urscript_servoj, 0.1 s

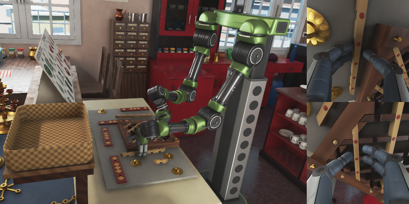R joints -33 17 94 36 -113 89, 459 75 76, 12 -5 -99, 72 -68 12, 19, tips 0 -19 145, 12 18 147, -12 17 147. L joints 9 22 74 56 -98 91, 599 175 33, 1 -26 -96, 4 -96 26, 20, tips 0 19 146, 12 -17 147, -12 -18 146. Torso joints 588. Base. Camera 961 1331 808, -31 -87 -37, -95 31 8
servoj([-0.5708, 0.2886, 1.6424, 0.6214, -1.9673, 1.5459]) # right
rq_move(216) # right
set_thumb([0.000, -0.019, 0.145]) # right
set_index([0.012, 0.018, 0.147]) # right
set_middle([-0.012, 0.017, 0.147]) # right
servoj([0.1544, 0.3775, 1.2905, 0.9705, -1.7187, 1.5826]) # left
rq_move(214) # left
set_thumb([0.000, 0.019, 0.146]) # left
set_index([0.012, -0.017, 0.147]) # left
set_middle([-0.012, -0.018, 0.146]) # left
set_torso([0.588])
set_base([0.000, 0.000, 0.0000])

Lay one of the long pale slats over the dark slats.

servoj([-0.5619, 0.2628, 1.6798, 0.6190, -1.9657, 1.4917]) # right
set_thumb([0.000, -0.018, 0.145]) # right
set_middle([-0.012, 0.018, 0.147]) # right
servoj([0.1498, 0.3753, 1.2905, 0.9647, -1.7159, 1.5832]) # left
rq_move(223) # left
set_thumb([0.000, 0.015, 0.146]) # left
set_index([0.012, -0.011, 0.146]) # left
set_middle([-0.012, -0.014, 0.146]) # left
set_base([0.000, 0.000, 0.0002])
